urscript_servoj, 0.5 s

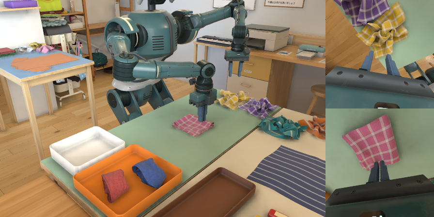R joints 81 38 -92 100 -98 84 -109, 455 -147 50, -1 0 -100, 13 99 0, 5. L joints 120 56 -125 123 100 -74 14, 377 236 129, -1 -1 -100, -71 -70 1, 35. Torso joints 297. Base. Camera 1028 -982 565, -62 66 -42, 73 69 -1
servoj([1.4167, 0.6630, -1.6029, 1.7518, -1.7044, 1.4681, -1.9094]) # right
rq_move(242) # right
servoj([2.1009, 0.9826, -2.1751, 2.1403, 1.7452, -1.2924, 0.2480]) # left
rq_move(173) # left
set_torso([0.297])
set_base([0.000, 0.000, 0.0000])

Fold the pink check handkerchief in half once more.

servoj([1.3800, 0.6501, -1.6220, 1.6853, -1.7332, 1.4243, -2.0071]) # right
rq_move(237) # right
